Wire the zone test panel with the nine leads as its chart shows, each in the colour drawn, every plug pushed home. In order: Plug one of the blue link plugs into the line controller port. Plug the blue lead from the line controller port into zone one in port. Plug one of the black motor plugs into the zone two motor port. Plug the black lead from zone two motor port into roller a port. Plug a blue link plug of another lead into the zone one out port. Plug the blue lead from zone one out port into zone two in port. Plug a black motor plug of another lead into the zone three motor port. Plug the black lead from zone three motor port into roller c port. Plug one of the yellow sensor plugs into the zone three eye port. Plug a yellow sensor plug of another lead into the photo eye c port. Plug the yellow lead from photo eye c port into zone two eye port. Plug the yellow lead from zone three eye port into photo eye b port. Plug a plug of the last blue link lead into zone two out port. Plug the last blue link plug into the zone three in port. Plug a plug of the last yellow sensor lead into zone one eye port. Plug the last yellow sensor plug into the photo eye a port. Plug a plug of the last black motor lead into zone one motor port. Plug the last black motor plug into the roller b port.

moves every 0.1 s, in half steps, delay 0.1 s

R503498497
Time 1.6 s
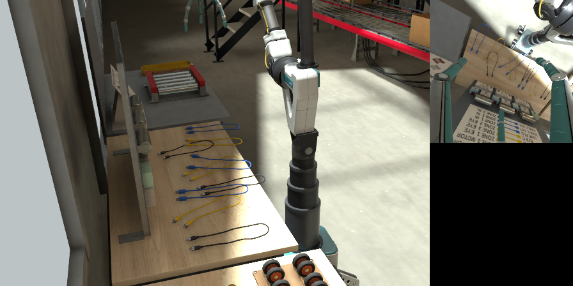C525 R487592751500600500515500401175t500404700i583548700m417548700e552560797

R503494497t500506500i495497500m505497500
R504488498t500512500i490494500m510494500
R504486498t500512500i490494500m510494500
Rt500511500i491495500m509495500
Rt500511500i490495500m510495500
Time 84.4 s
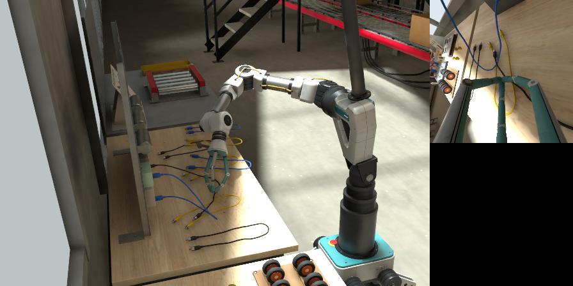C525 R488730638484567427515574565000t500496699i505504700m495504699e531659770

R492532449501508502500i495497498m505497498
R496520463500506500500t500500499i498499499m501499499
R498510479t500492500i505503500m494503500
Rt500487500i510506500m490505500
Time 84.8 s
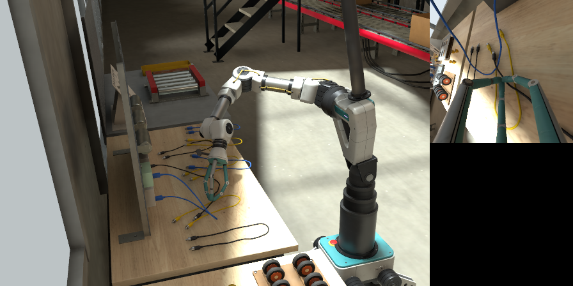C525 R486735631481567428517574565000t500494699i506504700m494504699e528659763

Rm491505500
hold
Ri502500500
Ri500499500
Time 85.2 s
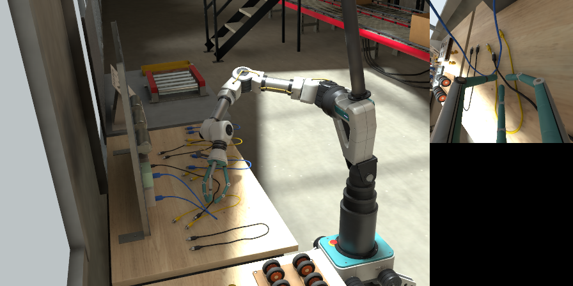C525 R486735630481567428517574565023t500482699i515509700m485509699e528659763

R504498498m500499500
R504504498
R504510498
R504516498
R502516499t500501500i497499500m502499500
R502514499t500504500i496497500m504498500
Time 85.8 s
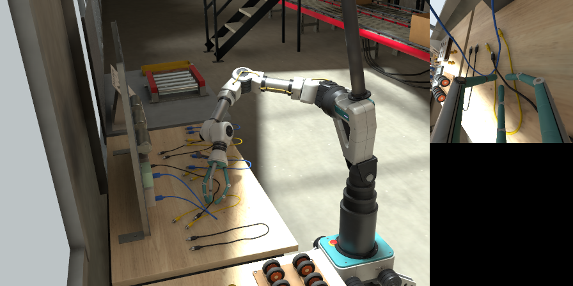C525 R486737630481567428517574565022t500482699i515509700m485508699e528660763

Ri496497500
R504506500t500504500i496498500m504498500
Rt500504500i495499500m504498500
R504504500i495499500m504498500
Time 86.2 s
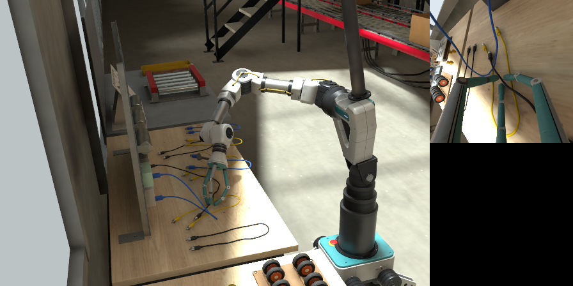C525 R486738631481567428517574565011t500487699i511504699m489506699e528661763

R504502500t500504500i495499500m504498500
Rt500504500i495499500m504498500
R504498500t500505500i494499500m504498500
R504490509t500506500i494499500m504498501
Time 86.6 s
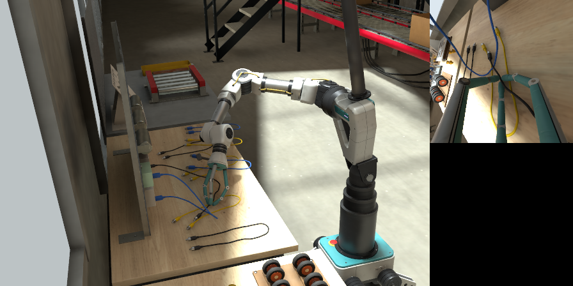C525 R486739631481567428517574565005t500489700i508502700m494503699e528661763

R500482522t500507499i493499499m504498500
R495478541t500503499i497501499m506497500
R492478555t500506498i493498498m505497498e520508554
R489486569t500510496i488494495m510494495
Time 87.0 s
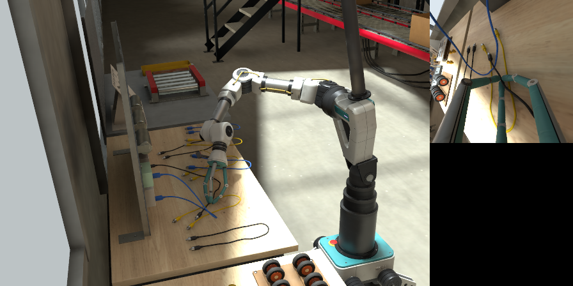C525 R485737635481567428517574565003t500490701i508503701m496504701e530661768

R488492576t500513495i484492493m512492493
R487496579
R486500581
R488500581
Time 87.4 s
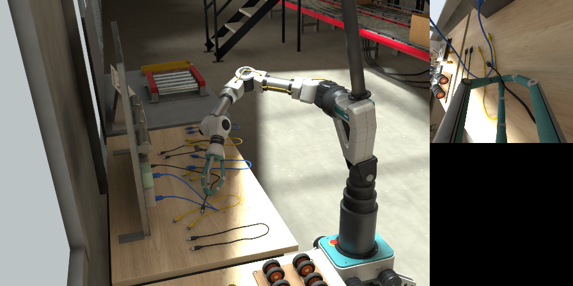C525 R483736648481567428517574565001t500492700i507503700m496503700e535664779

R488498581
R488500581
R489500578
R492512564
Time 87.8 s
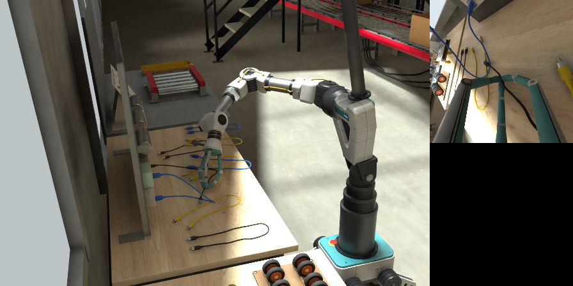C525 R480736662481567428517574565001t500492700i507503700m496503700e541669789

R495518545
R496518523
R499510509
hold
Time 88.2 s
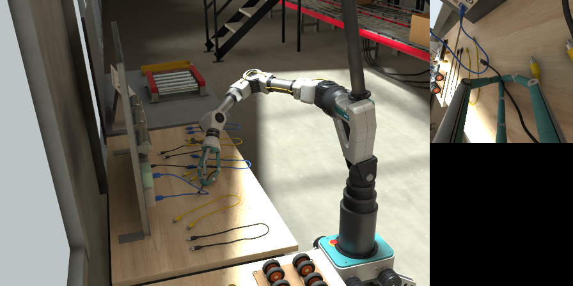C525 R479739669481567428517574565001t500492700i507503700m496503700e543672793

hold
hold
hold
Rt500509496i487494495m510494495
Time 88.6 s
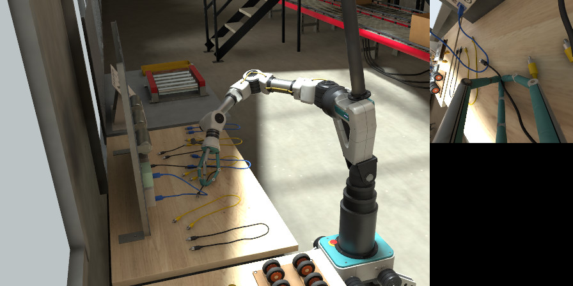C525 R479739669481567428517574565001t500492700i507503700m496503700e543672793

R502496499t500501498i496499497m502499498
Rt500493499i505505499m492505499
Rt500490500i508507500m488507500
Rt500490501i509507500m488506500
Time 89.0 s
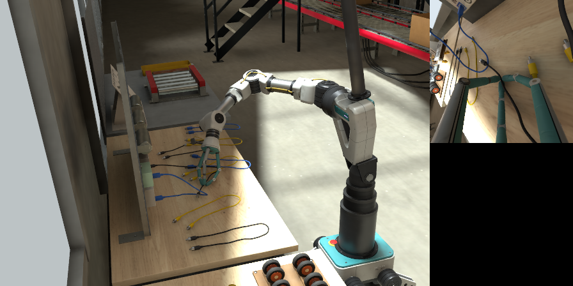C525 R479739669481567428517574565013t500485699i511506699m490506699e543672793

Rt500496501m493504501
Ri505504501m496503501
Rt500501500m497503501
R504496498
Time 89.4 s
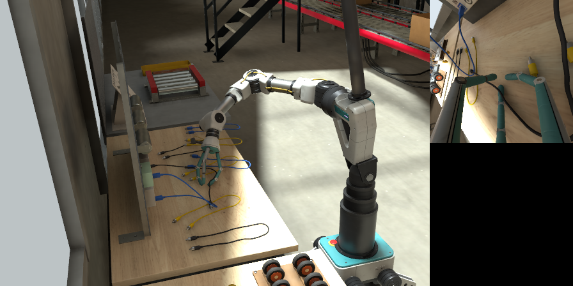C525 R479739669481567428517574565023t500481700i515508699m485508699e543672793

R504494498m497503501
R504482500i504504502m497503502e504490505
R504466505i503503501m498503501
R506450508m500502501
